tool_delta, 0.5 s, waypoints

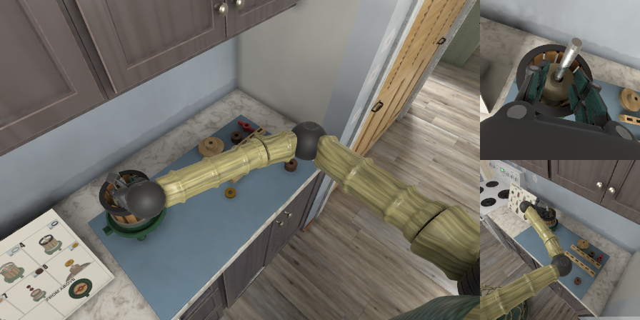R -338 699 446, -54 66 53, 70 -1 72, 45. Base. Camera 923, 0 78 63, 100 0 0

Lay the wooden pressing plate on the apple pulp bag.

R500573448499500501525 B500500500
